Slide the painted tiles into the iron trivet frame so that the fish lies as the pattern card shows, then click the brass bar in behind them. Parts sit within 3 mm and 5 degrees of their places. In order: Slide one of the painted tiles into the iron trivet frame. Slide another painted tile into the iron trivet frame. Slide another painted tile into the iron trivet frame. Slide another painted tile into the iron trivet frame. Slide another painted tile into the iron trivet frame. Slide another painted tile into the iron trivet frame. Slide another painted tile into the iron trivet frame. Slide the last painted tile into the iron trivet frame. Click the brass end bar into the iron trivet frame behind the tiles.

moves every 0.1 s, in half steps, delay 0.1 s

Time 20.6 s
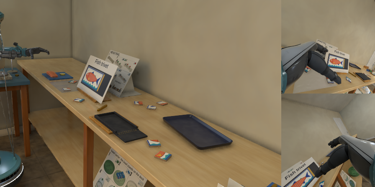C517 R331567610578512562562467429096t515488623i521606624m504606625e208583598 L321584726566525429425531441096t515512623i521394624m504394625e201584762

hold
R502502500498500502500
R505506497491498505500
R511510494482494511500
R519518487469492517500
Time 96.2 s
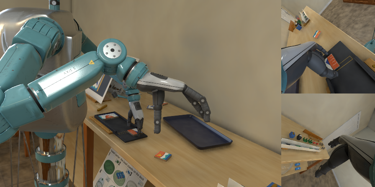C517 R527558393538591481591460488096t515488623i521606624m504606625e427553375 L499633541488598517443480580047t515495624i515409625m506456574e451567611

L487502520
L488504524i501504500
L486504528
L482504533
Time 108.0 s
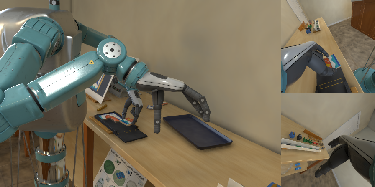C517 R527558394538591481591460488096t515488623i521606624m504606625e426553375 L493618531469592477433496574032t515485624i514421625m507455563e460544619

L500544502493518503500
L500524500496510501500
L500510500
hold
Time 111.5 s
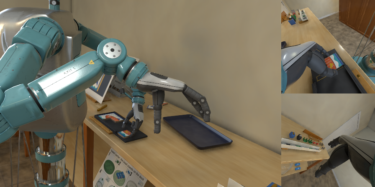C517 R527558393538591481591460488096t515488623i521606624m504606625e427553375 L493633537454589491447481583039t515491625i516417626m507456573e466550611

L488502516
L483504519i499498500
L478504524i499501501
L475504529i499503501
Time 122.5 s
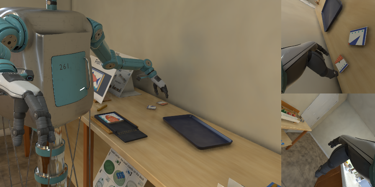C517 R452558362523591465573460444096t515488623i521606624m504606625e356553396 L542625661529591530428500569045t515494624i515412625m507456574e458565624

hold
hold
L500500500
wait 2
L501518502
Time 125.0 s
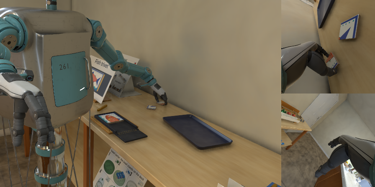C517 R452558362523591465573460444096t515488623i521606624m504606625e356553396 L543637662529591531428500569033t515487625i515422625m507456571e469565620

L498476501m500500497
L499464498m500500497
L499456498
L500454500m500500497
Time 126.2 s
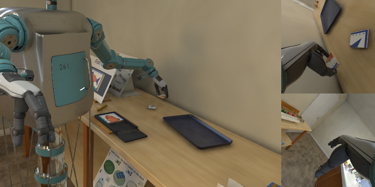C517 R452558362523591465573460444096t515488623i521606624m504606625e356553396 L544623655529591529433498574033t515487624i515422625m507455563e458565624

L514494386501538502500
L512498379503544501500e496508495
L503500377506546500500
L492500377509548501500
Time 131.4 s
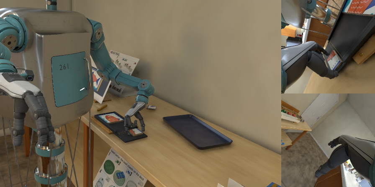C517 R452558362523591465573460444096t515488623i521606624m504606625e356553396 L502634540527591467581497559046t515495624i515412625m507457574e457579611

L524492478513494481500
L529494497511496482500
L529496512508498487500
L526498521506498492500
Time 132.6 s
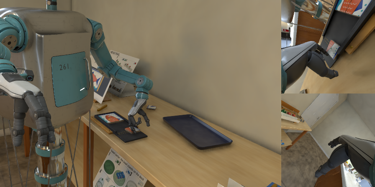C517 R452558362523591465573460444096t515488623i521606624m504606625e356553396 L508632547543588480576477560046t515495624i515412625m507457574e457575615

L469500548
L461502556
L460502559
L466500551
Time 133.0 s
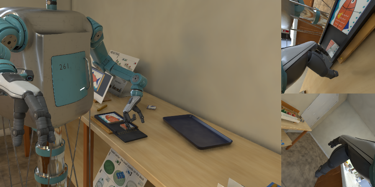C517 R452558362523591465573460444096t515488623i521606624m504606625e356553396 L501632557543588479576477560046t515495624i515412625m507457574e449569623

L475500539
L484500528
L491500518
L495502510
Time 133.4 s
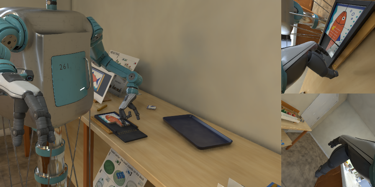C517 R452558362523591465573460444096t515488623i521606624m504606625e356553396 L495632565543588479576477560046t515495624i515412625m507457574e442563628

L496502508
L496500508
L498500507500500500500
L497502505
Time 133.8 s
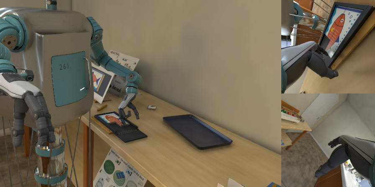C517 R452558362523591465573460444096t515488623i521606624m504606625e356553396 L495632566543588479576477561046t515495624i514412625m507457574e441562628

hold
Li502501500
hold
L498488501501500502500i503501500
L499464498499496503500
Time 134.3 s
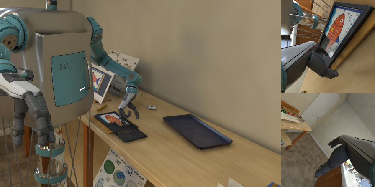C517 R452558362523591465573460444096t515488623i521606624m504606625e356553396 L495632567544588479576477561046t515495624i514411625m507457574e441562628

L490450501494484506500i502501501
L473452508492466513500i499500500e442490504
L455468516491454518500e413492496
L444482522491448518500e396492485
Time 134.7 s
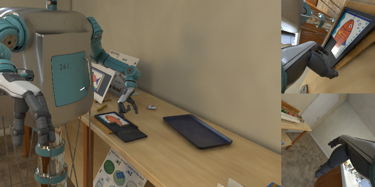C517 R452558362523591465573460444096t515488623i521606624m504606625e356553396 L492624568541589482568483571046t515495624i516412626m507457574e435559630

L442492523492446515500e378508459
L447498523496444514500e369530426
L453500525499444511500e379524417
L462500531502444508500e402502428
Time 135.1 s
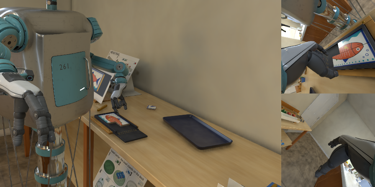C517 R452558362523591465573460444096t515488623i521606624m504606625e356553396 L480621573536593492537494593046t515495624i515412625m507457574e410561621

L475500539504444507500
L491500543503444503500
L506500544502444499500
L514500544499444498500
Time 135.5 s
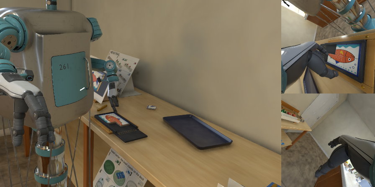C517 R452558362523591465573460444096t515488623i521606624m504606625e356553396 L475621581532594508496493600046t515495624i515412625m507457574e393560608

L520500544497442497500
L524502543494442494500e480524443
L526502542491442490500e487526445
L529500539488444489500e492512467
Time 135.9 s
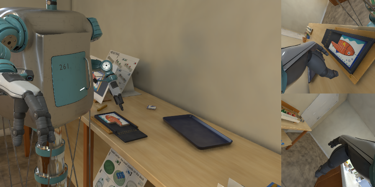C517 R452558362523591465573460444096t515488623i521606624m504606625e356553396 L478622591528594519455496589046t515495624i515412625m507457574e387563598

L531500538486444490500e495504485
L531500538486444488500e496498495
L530500536486444488500e498502494
L532498534486444488500e503510489
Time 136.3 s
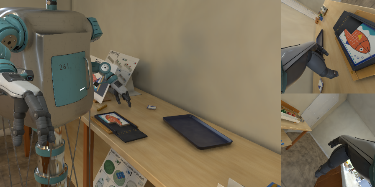C517 R452558362523591465573460444096t515488623i521606624m504606625e356553396 L485622599527594521423508563046t515495624i515412625m507457574e386565593

L534498533485444486500e507522477
L532500536487442485500e511534463
L532500536487442485500e518544452
L534500535485444486500e528550449
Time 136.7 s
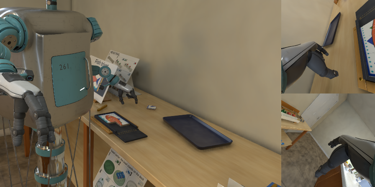C517 R452558362523591465573460444096t515488623i521606624m504606625e356553396 L492622607527594522405521524046t515495624i515412625m507457574e388569589

L535500537482444489500e539552450
L535500537480444490500e547552458
L535500539477444493500e555550468
L537500538476444497500e564548484
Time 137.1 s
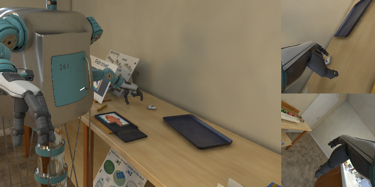C517 R452558362523591465573460444096t515488623i521606624m504606625e356553396 L498621614526594521405529487046t515495624i515412625m507457574e395579580

L540500540477444501500e570542503
L541500542476444503500e576534522
L541500544475444508500e582526541
L542502546476446512500e589518556
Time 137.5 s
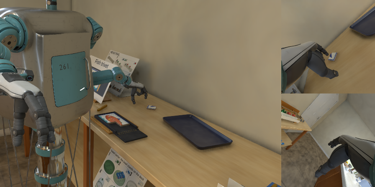C517 R452558362523591465573460444096t515488623i521606624m504606625e356553396 L507622623520597512423523441046t515495624i515412625m507457574e409588580

L544504545481446512500e595510562
L544504547484446516500e607508546
L544504545488452514500e610508524
L539506538492458513500e600504510
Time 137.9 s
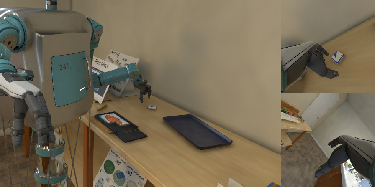C517 R452558362523591465573460444096t515488623i521606624m504606625e356553396 L515623633508600503452506413046t515495624i515412625m507457574e430591592

L528510529495466510500
L519514519498476507500
L509514510499484504500
L505508503
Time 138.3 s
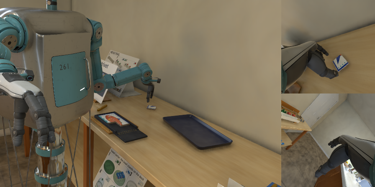C517 R452558362523591465573460444096t515488623i521606624m504606625e356553396 L521625639500600499476499403046t515495624i515412625m507457574e447591593

hold
L500502500
hold
hold
L500500500
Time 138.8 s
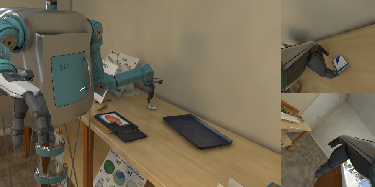C517 R452558362523591465573460444096t515488623i521606624m504606625e356553396 L522626640499600499479499402046t515495624i515412625m507457574e449591593

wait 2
L508516498
L513532496
L515542493
L511544494
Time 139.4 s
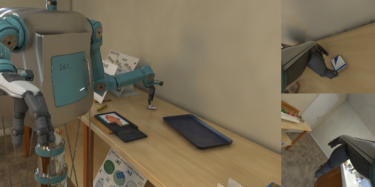C517 R452558362523591465573460444096t515488623i521606624m504606625e356553396 L523629639499600499479499402046t515495624i515412625m507457574e450592592

L508536498
L504526499
L500514500
hold
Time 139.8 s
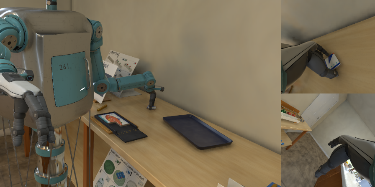C517 R452558362523591465573460444096t515488623i521606624m504606625e356553396 L525637638499600499479499402046t515495624i515412625m507457574e451592590

hold
L500502500t500495500i500507500
Lt500489500i500512500
Lt500489500i500513500
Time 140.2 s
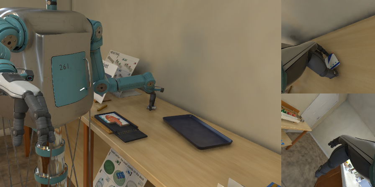C517 R452558362523591465573460444096t515488623i521606624m504606625e356553396 L525637639500600499479499402042t515492624i515414625m507457574e450592590

Lt500490500i500505500
Lt500502500i500501500
Lt500497500i501506500m500500499
Lt500492499i501512499m500500497
Lt501488499i502514499
L500498500m500500497
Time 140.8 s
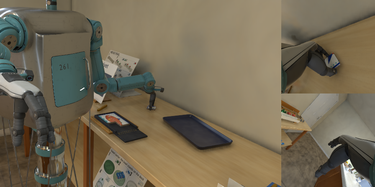C517 R452558362523591465573460444096t515488623i521606624m504606625e356553396 L525637639500600499479499402033t515487625i515420625m507456573e451592590

L500490500t501487498i501515498m500500497
L500476500t501486498m500500497
L500462500m500500497
L500456500
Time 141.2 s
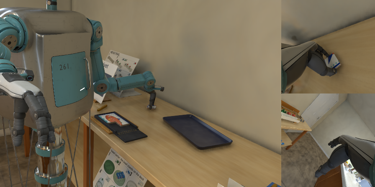C517 R452558362523591465573460444096t515488623i521606624m504606625e356553396 L525636638499600499479499402032t515486624i515422625m507456569e451592590

L500456500m500500497
L500466500
L500484500m500500497
L502496499
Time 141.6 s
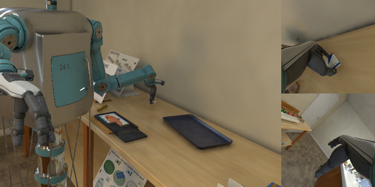C517 R452558362523591465573460444096t515488623i521606624m504606625e356553396 L525626638500600499479499402032t515486624i515422625m507456565e451591591

hold
L500500500m500499499
L494494494501506497500
L481482479503520497500
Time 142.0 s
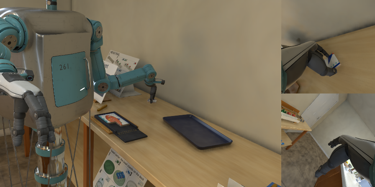C517 R452558362523591465573460444096t515488623i521606624m504606625e356553396 L525626638499600499479499402032t515486624i515422625m507456564e452591592

L465478463506534494500e422502504
L453482450510546491500e389496506
L446490442513554489500e365476524
L445494440517556488500e357448552
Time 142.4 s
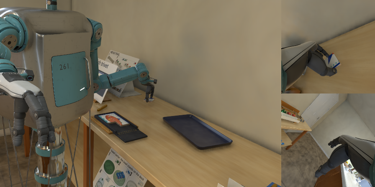C517 R452558362523591465573460444096t515488623i521606624m504606625e356553396 L519622632504600503457505410033t515486624i515422625m507455563e436592592

L446498442519558488500e365424564
L448502443518560490500e384422545
L451502444518558492500e403430525
L452500448519558494500
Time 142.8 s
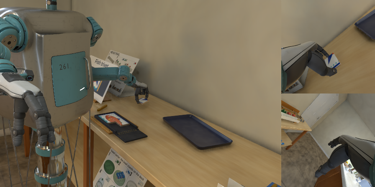C517 R452558362523591465573460444096t515488623i521606624m504606625e356553396 L508621620515598514425521437033t515486624i515422625m507455563e409579602

L455500449520560496500
L455502451521560500500
L456502453520558502500
L456502453517558507500
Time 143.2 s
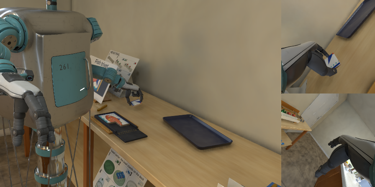C517 R452558362523591465573460444096t515488623i521606624m504606625e356553396 L498621609525595520407529478033t515486624i515422625m507455563e394564605

L459502458514556510500e484442528
L465502463511550509500e480472496
L471500469511544507500e475494474
L473500469511542507500e474500471
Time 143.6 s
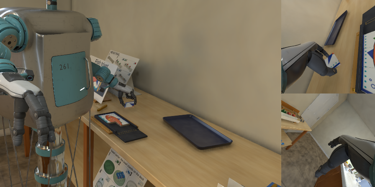C517 R452558362523591465573460444096t515488623i521606624m504606625e356553396 L490622600528594519405524519033t515486624i515422625m507455563e389553609

L475498466513544507500e481502473
L471500463513546507500e485500480
L470500457513552507500e491500486
L470500451513558508500e499500498
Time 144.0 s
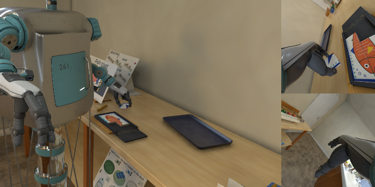C517 R452558362523591465573460444096t515488623i521606624m504606625e356553396 L484621592529594519415516550033t515486624i515422625m507455563e384553603

L473500448511560507500e507500510
L477500447511562507500e519500527
L482500445508562506500e534498546
L488500443506560506500e539510544
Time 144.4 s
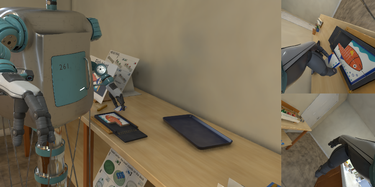C517 R452558362523591465573460444096t515488623i521606624m504606625e356553396 L478621581532594514444507582033t515486624i515422625m507455563e385553604

L496500442504560507500e551536530
L507500441503560510500e573546540
L517500442502558514500e606544557
L529500445505558515500e636544560
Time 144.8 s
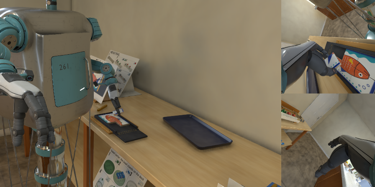C517 R452558362523591465573460444096t515488623i521606624m504606625e356553396 L477621570532595504479502598033t515486624i515422625m507455563e396559613

L537500446507558517500e660542548
L544500448508558518500e675538530
L551500450508558518500e685530508
L556500451510558518500e679526481
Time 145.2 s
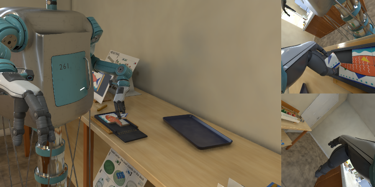C517 R452558362523591465573460444096t515488623i521606624m504606625e356553396 L484622557519598497527498596033t515486624i515422625m507455563e429568623

L556500451510556518500e659526454
L556502451507552515500e636528432
L554506451506546511500t500486498i502514498e607528422
L549508455504540507500
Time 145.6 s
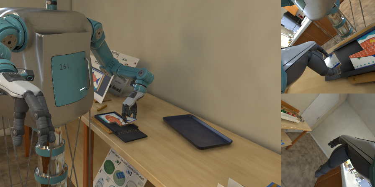C517 R452558362523591465573460444096t515488623i521606624m504606625e356553396 L495622547505600499564498577033t515486624i515422625m507455563e463574615

L534512468502532506500
L519516481501522502500
L510512491500512500500
L505506494
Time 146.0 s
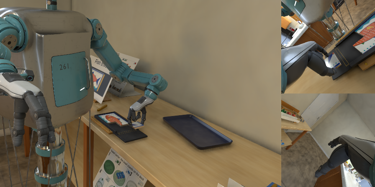C517 R452558362523591465573460444096t515488623i521606624m504606625e356553396 L503625540500600500581500559033t515486624i515422625m507455563e476577602

hold
hold
hold
L501518502
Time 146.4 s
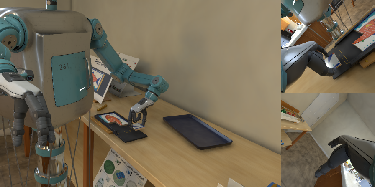C517 R452558362523591465573460444096t515488623i521606624m504606625e356553396 L503626539500600500582500557033t515486624i515422625m507455563e477578600

L499538503
L499542503
L497534503
L492522509
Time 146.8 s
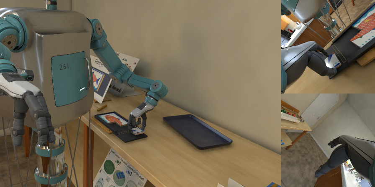C517 R452558362523591465573460444096t515488623i521606624m504606625e356553396 L503633540500600500582500557033t515486624i515422625m507455563e476579600

L488510514
L493502513
hold
hold
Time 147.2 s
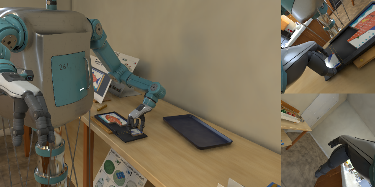C517 R452558362523591465573460444096t515488623i521606624m504606625e356553396 L501635542500600500582500557033t515486624i515422625m507455563e474579601

hold
Lt501493499i501507499
Lt500499500i499500500
Lt500501500i500499500
Lt500501500i500498500
Lt500502500i500498500
Lt500503500i500497500
Lt500507500i500491500m500501504
Lt500506500i500490500m500500506
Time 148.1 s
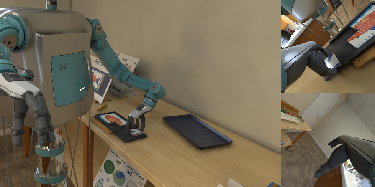C517 R452558362523591465573460444096t515488623i521606624m504606625e356553396 L502635542500600500582500557037t515489624i515419625m507455563e474579601

Lt500503500i500491500m500500506
Li500495500m500500506
L499500498i501497500m500501505
L500498494i501499500
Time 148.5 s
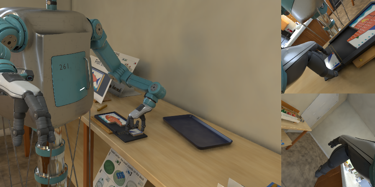C517 R452558362523591465573460444096t515488623i521606624m504606625e356553396 L502635542500600500582500557047t515494624i515409625m507456571e474579601

L506496486503500497500m500500502
L513496475504500492500i500503500
L518496469507500487500i499504500
L521492466512498484500
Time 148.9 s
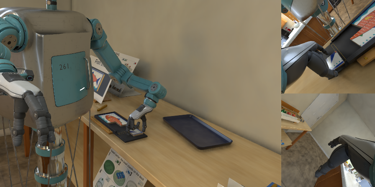C517 R452558362523591465573460444096t515488623i521606624m504606625e356553396 L503634538504600502582495557046t515494624i516409625m507456574e475579599

L524492476513498481500
L529494493513500481500i500501500
L529494512510500486500
L524498522506500492500
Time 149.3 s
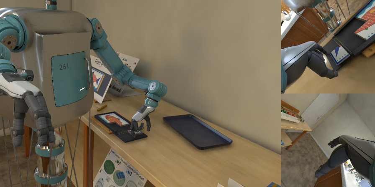C517 R452558362523591465573460444096t515488623i521606624m504606625e356553396 L509633535515598511580481557045t515494624i515412625m507456574e479579595

L514498523503500495500
L501500523
L492500521
L490500520
